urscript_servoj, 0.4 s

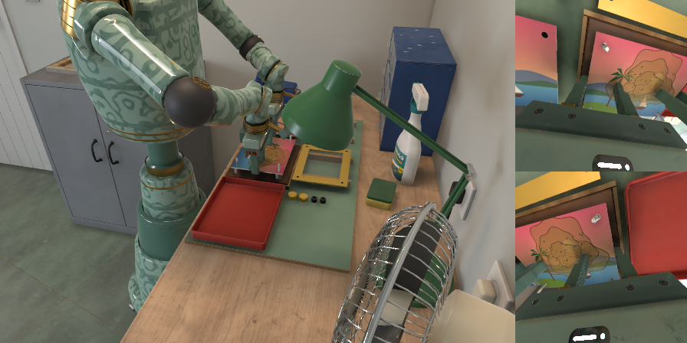R joints 69 29 -105 107 85 -76 107, 339 -72 941, -1 14 -99, -1 -99 -14, 48. L joints 35 28 -64 108 80 -109 101, 339 82 940, 0 -14 -99, 0 -99 14, 48. Torso joints 486. Base. Camera 584 -968 1534, -22 80 -56, 97 26 -1
servoj([1.2040, 0.5036, -1.8334, 1.8680, 1.4772, -1.3324, 1.8612]) # right
rq_move(144) # right
servoj([0.6162, 0.4926, -1.1236, 1.8917, 1.4008, -1.8964, 1.7565]) # left
rq_move(144) # left
set_torso([0.486])
set_base([0.000, 0.000, 0.0000])

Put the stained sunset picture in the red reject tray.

servoj([1.2389, 0.5110, -1.8236, 1.9086, 1.5135, -1.3561, 1.8856]) # right
rq_move(146) # right
servoj([0.6477, 0.5000, -1.1238, 1.9319, 1.4558, -1.9360, 1.8056]) # left
rq_move(146) # left
set_base([0.000, 0.000, 0.0001])
